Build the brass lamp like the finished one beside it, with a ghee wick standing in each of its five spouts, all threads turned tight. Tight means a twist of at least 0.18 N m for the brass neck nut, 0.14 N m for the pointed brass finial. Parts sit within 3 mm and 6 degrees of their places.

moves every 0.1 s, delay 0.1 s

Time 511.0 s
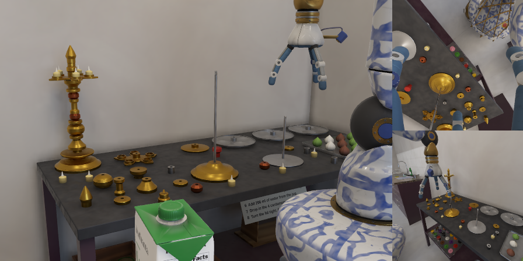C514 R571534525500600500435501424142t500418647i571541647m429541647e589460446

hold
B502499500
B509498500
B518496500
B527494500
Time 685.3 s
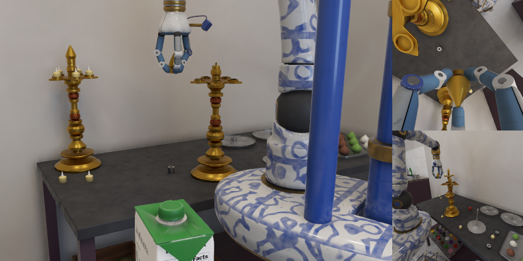C514 R487524539499600500432499426020t500483646i516510646m485510647e550461487

R546484532500456499500
R544493530500461500500
R535498524500470500500
R524499516500480499500
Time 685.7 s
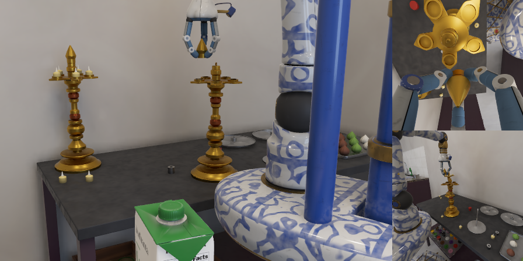C514 R506517551499600500490499400020t500483646i516510646m485510647e552460484

R512500508501490499500
hold
R500499500
Ri489496496m512494494
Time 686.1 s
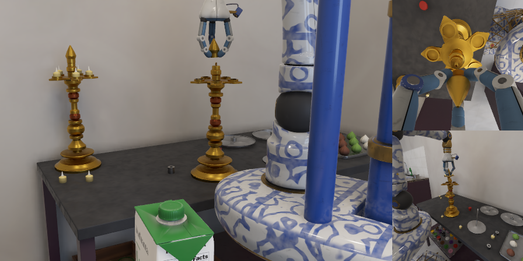C514 R513517556500600500509500400020t500483646i516510646m485510647e552460485

R500500501
R503502504501500500500
R505505507
R504507506501500501500
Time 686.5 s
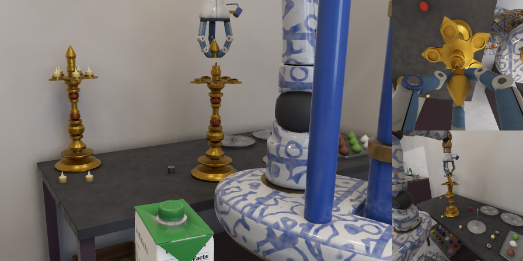C514 R513517556500600501509501400020t500484646i516510647m485510647e553460485

R502508503
R501508500
R500509500
R500506500
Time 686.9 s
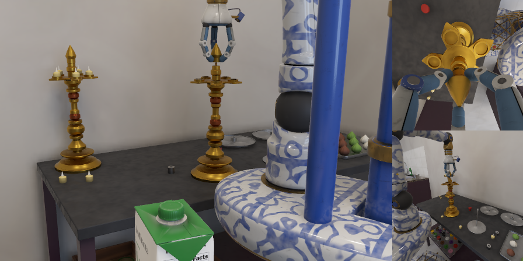C514 R515521558499600501509501400020t500484646i516510647m485510647e553460485

hold
hold
R500501500500512500500t501510495i486494493m515492492
R500501500500526500500t501511495i485494493
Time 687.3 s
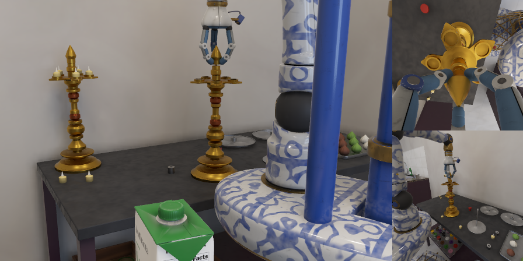C514 R515522558499600502509502400020t500484646i516510647m485510646e553460485

R500501499499541500500t501511495
R500501499499552500500t501511494i484494492m516491491
R500501499499558499500t501512494
R500501499499559499500t501512494m516491491
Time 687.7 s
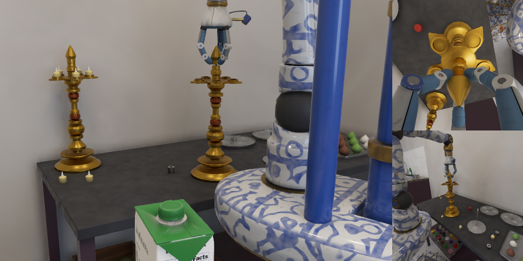C514 R515522558500600501455501411019t500484646i516510646m486510646e553460485

R500501499499559500500t501512494i484494492
R500501499500559500500
R499501499500559500500
R499500499499558500500
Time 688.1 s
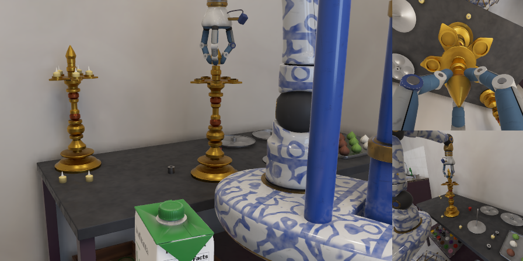C514 R515522558500600501403501477019t500484646i516510646m486510646e553460486

R499500499499558501500
R499501499500559500500
R499501499500559500500
R499500500500559500500
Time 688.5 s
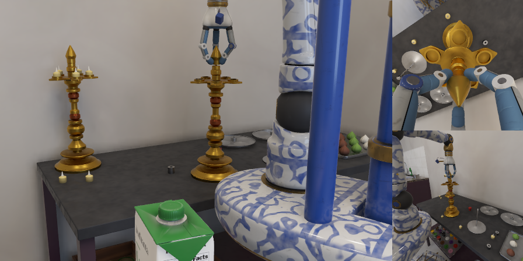C514 R515522558500600500419500559019t500484646i516510646m485510646e553460485

R498500500500559500500
R499501500500559500500
R499500500500559500500
R499500501500558500500
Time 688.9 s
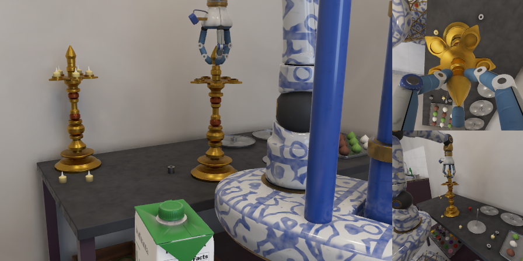C514 R515522557500600501493499600019t500484646i516510646m486510646e553460485

R499500501500558500500
R499500501500559500500
R500500501500559500500t501512495i483494492m517491491
R500500501500558500500
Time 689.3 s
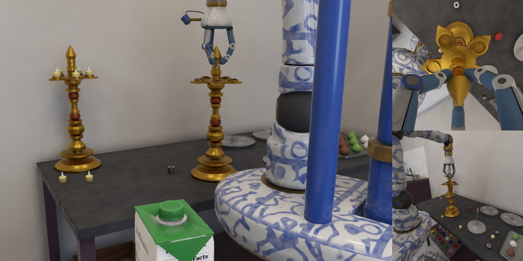C514 R515522557501600500572500570019t500484646i516510646m485510646e553460486

R500500501500558500500
R501500501500558500500
R501500501500558500500
R501501500500556500500
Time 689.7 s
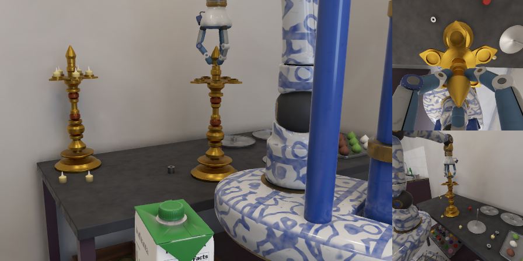C514 R515522558500600500600500490019t500484646i516510646m485510646e553460486

R501500500500547499500
R501500500500534499500
R501500500500518500500t501512494
hold
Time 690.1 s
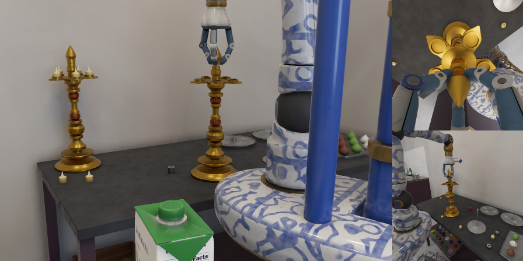C514 R515522558500600500570500429019t500484646i516510646m485510646e553460486

hold
Rt501509496i487495494m513494494
R501501500500497500500t500503499i495498498m504498498
R501501500500487500500t500499500i501500500m499500500
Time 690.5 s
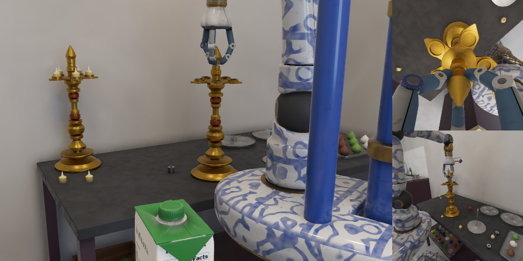C514 R515522558500600500567500425019t500484646i516510646m485510646e553460486

R501501499500474500500t500499500i501501500m499501500
R501501499500459500500t500498500i502501500m500501500
R501500500500447500500t500498500i502501500m499502500
R500500500500442500500t500494500i505502500m496502500
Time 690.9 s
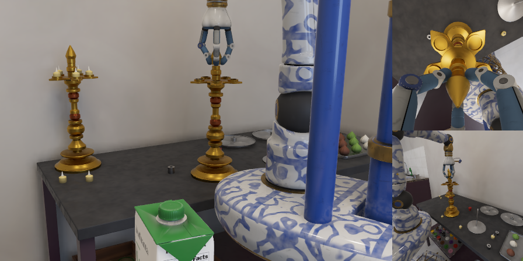C514 R515523558500600500589500454024t500481647i517511646m483511647e553460485

R500500500500442500500t500494499
R500500500500442500500i503501500m496501500
R500499500500442500500t500499500i501500500
R500499500500442500500
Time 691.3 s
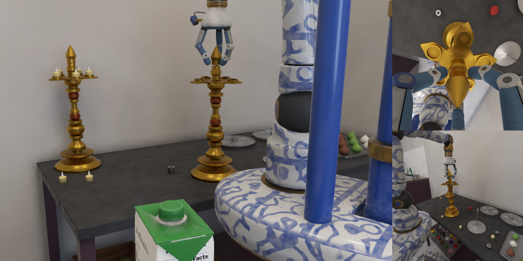C514 R515523558500600500593500538034t500475646i522513646m480512647e553460486

R500500500500442500500
R500500500500441501500
R500500500500441501500
R500500500500442500500
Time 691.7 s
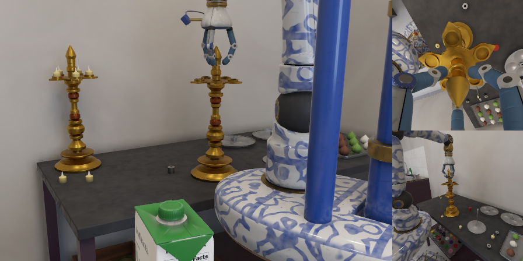C514 R515523558500600500530500595034t500475647i522513646m478513647e553460485

R500500500500442500500
R500500500500442500500
R500500500500442500500
R500500500500442500500
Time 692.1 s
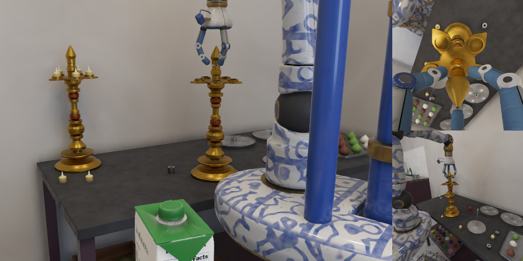C514 R515523558500600500447500585034t500475647i522513646m478513647e553460485

R500500500500442500500
R500500500500441500500
R500499500500441500500
R500499500500442501500
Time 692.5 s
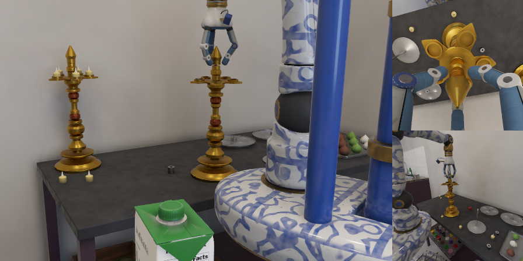C514 R515523558500600500401500514034t500475647i522513646m478513647e553460485

R500500500500442501500
R500500500500442500500
R500500500500444500500t500503500i498499500m503499500
R500500500500454500500t500505500i496498500m505497500
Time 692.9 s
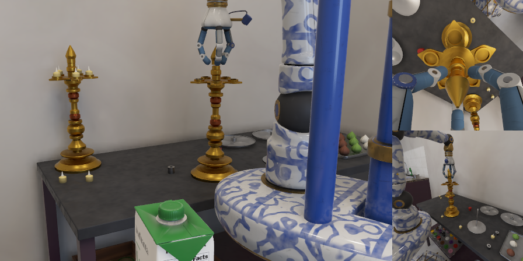C514 R515523558500600500426500433034t500475647i522513646m478513647e553460486

R500500500501467500500t500505500i496498500
R500500500501482500500t500505500i496497500m505497500
R500500500500497500500i496497500
R500500500500512500500t500503498i496498498m504497498
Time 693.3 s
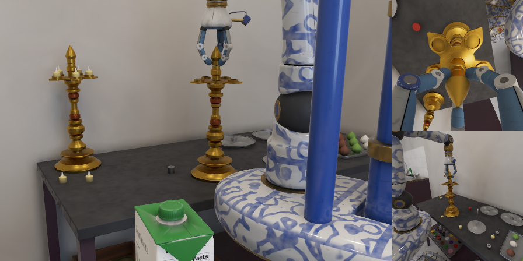C514 R515523558500600500468500405024t500480647i518511646m483510647e553460485

R500500500500525500500t500508496i491495495m510494494
R500500500500541500500t500510495i487493493m513492492
R500499500500553500500t500510495i487494493
R500499500500557500500t500512495i484493492m514490492
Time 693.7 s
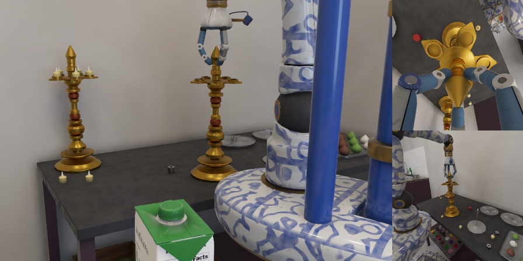C514 R515523558500600500437500422020t500482646i517509646m486509646e553460485

R500499500500558500500t500512494i484493491m514489491
R500499500500558500500i483493491m515489491
R500499500499558500500t500512494
R500499500499558500500
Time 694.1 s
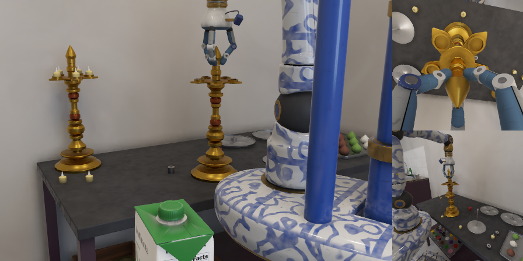C514 R515523558500600500400500497019t500482646i516508645m485509646e553460485

R500499500500559500500
R500499500500559500500
R500499500500558500500
R500499500500558500500
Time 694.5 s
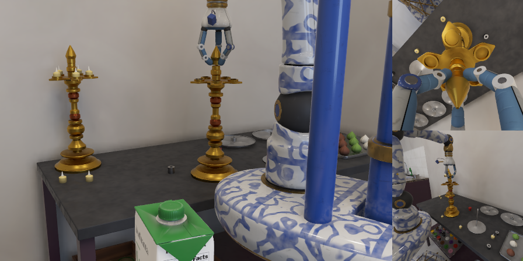C514 R515523558500600500434500575019t500482646i516509645m485509646e553460485

R500499500500558500500
R500499500500559500500
R500499500500559500500
R500499500500558500500
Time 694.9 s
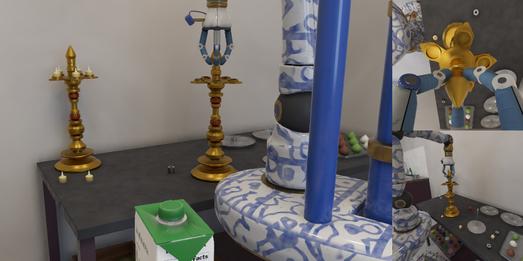C514 R515523558500600500514500599019t500482646i516509645m485509646e553460485

R500499500499558500500
R500499500500558500500i483494491m515488490
R500499500500558500500
R500499499500559500500
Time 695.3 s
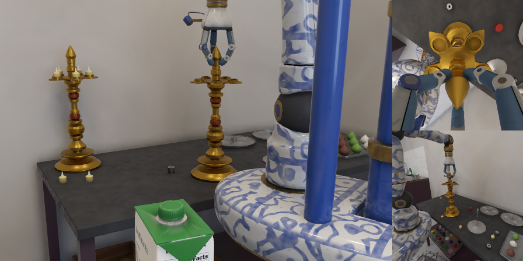C514 R515523558500600500585500553019t500482646i516509645m485509646e552460485

R500499500500559500500
R500499500500558499500
R500499500500556499500
R500499500500546500500
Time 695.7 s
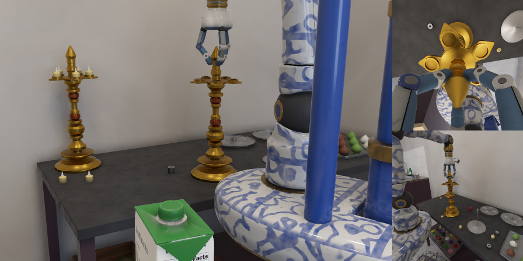C514 R515523558500600500595500469019t500482646i515509645m485509646e552460486

R500499499500534500500
R500499499500518500500
R500499500500506500500
hold
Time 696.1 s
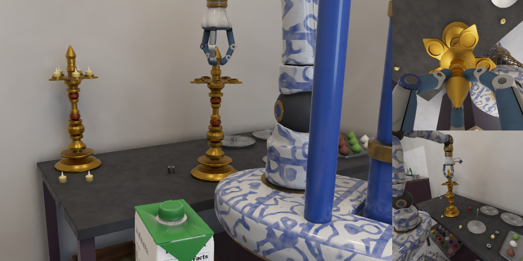C514 R515523558500600500567500426019t500482646i515509645m485508646e552460485

hold
Rt500506497i492496496m508494495
R500499500500497500500t500499500i499500500m501500500
R500499500500487500500i501501500m499500500
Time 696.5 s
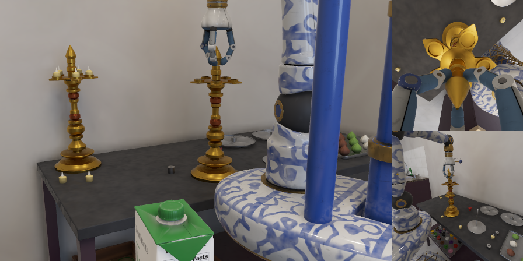C514 R515523558500600500567500426020t500482646i516509645m484509646e552460485

R499499499500475500500t500499500i501501500m499501500
R500499499500460500500t500498500i502501500m499501500
R500500500500448500500t500498500i502501500m498502500
R500500500500443500500t500497500i503501500
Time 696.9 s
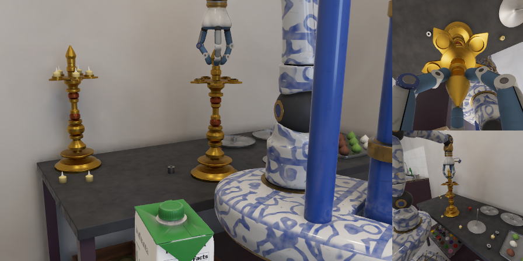C514 R515523558500600500593500464025t500479646i518511646m482510646e552460485

R500500500500442500500m497502500
R500500500500441501500t500498500
R500500500500441501500t500498500i502501500
R500500500500442500500m499501500
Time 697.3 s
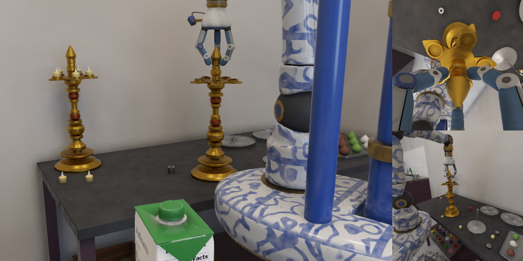C514 R515523558500600500588500548031t500477646i520512646m480512646e552460485

R500499500500442500500m499501500
R500499500500442500500t500499501i501500501
R500500500500442500500
R500500500500442500500
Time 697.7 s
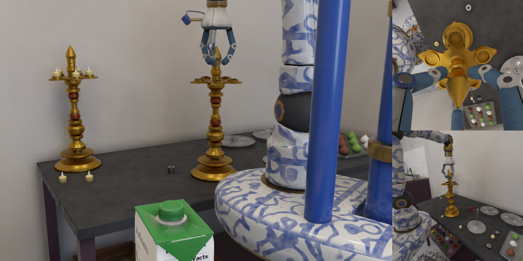C514 R515523558500600500520500598034t500475647i522513646m479512646e552460485

R500500501500442500500
R501500500500442500500
R500500500500441500500
R500500500500441500500
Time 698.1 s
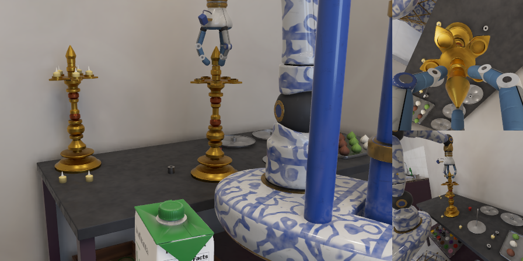C514 R515523558500600500438500578034t500475647i522513647m478513646e552460485

R500500500500442500500
R500499500500442500500
R500499500500442500500
R500500500500442500500
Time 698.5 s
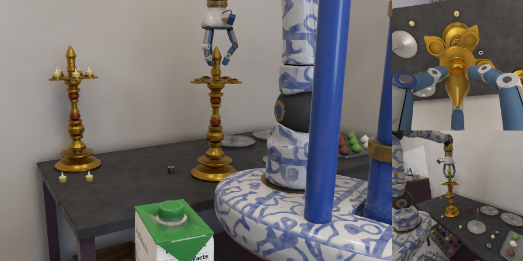C514 R515523558500600500400500503034t500475647i522513647m478513646e552460485

R500500500500442500500
R500500500500442500500
R500500500500443500500t500504500i497498500m502499500
R500500500500454500500t500506500i495497500m504498500
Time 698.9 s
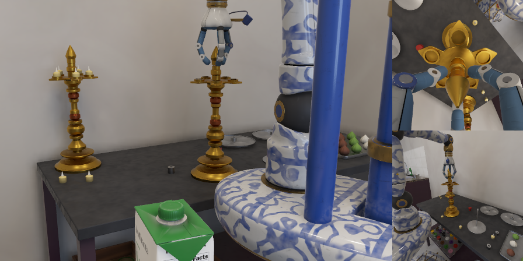C514 R515523558500600500433500426034t500475647i522513647m479513646e552460485

R500500500500467500500t500506500i495497500
R500500500500482500500t500505500i495497500m504498500
R500500500500497500500t500501499i499500499m502499500
R500500500500512500500t500504498i495497497m504497498
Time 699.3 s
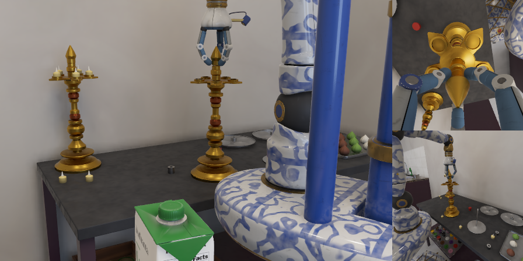C514 R515523558500600500469500405023t500481647i517510647m483510647e552460486

R500500500500525500500t500508496i491495495m508495496
R500499500500541500500t500510496i488493494m511493494
R500499500500553500500i489494495m509494495
R500499500500557500500t500510495i487493494m511493494
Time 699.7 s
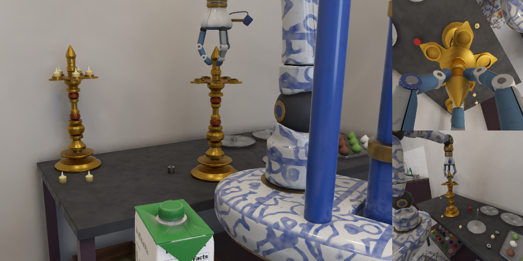C514 R515523558500600500422500437020t500482646i516509646m484510646e552460485

R500499500500558500500t500511495i486493493m512492494
R500499500500558500500t500512494i485492492m513491492
R500499500500558500500m513491493
R500499499500559500500m512491493
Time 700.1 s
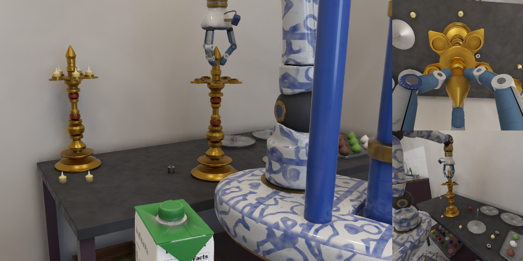C514 R515523558500600500402500518019t500482646i516509646m485510645e552460485

R500499499499559500500
R500499500499558500500
R500499500500558500500
R500499500500558499500
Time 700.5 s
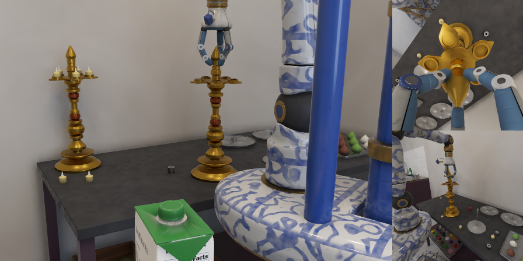C514 R515523558500600500442500581019t500482646i515509646m484509646e552460485

R500499500500558500500
R500499500500559500500
R500499500500559500500
R500499500500558500500
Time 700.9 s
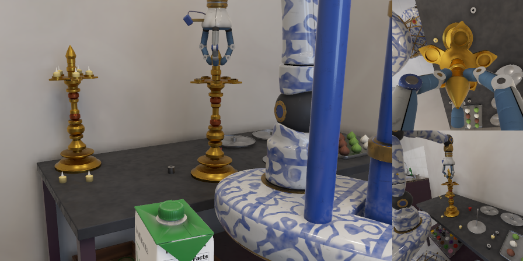C514 R515523558500600500525500597019t500482646i515509646m484509646e552460485

R500499500500558500500
R500499500500558500500
R500499500500559500500
R500499500500559500500
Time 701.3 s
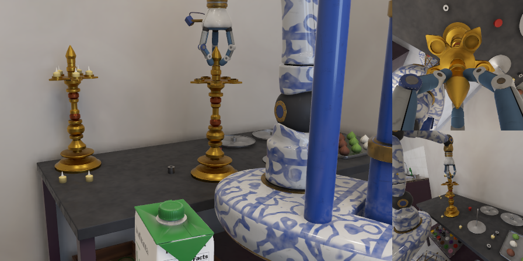C514 R515523558500600500590500543019t500482646i515509646m484509646e552460485

R500499500500558500500
R500499500500558499500
R500499500499556499500
R500499500500546500500
